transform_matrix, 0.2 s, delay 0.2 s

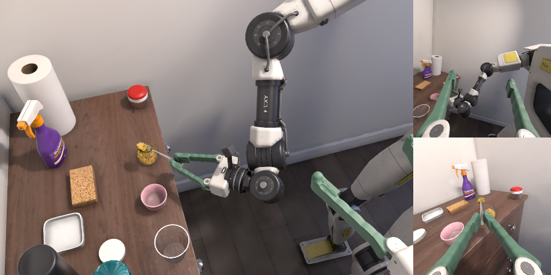R 634 -194 80, 74 -65 -18, -66 -75 0, 7. L 427 142 484, 5 -100 -7, -99 -6 14, 124. Camera 706 338 905, -16 -57 -80, -96 28 0
right matrix: 0.140 -0.657 0.741 0.634 -0.118 -0.754 -0.646 -0.194 0.983 0.003 -0.183 0.080; gripper: 0.007
left matrix: 0.148 -0.988 0.048 0.427 -0.061 -0.057 -0.996 0.142 0.987 0.145 -0.069 0.484; gripper: 0.124

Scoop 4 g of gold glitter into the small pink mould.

right matrix: 0.162 -0.538 0.827 0.629 -0.095 -0.843 -0.530 -0.112 0.982 0.007 -0.188 0.088; gripper: 0.000
left matrix: 0.149 -0.988 0.048 0.427 -0.061 -0.057 -0.997 0.142 0.987 0.145 -0.069 0.483
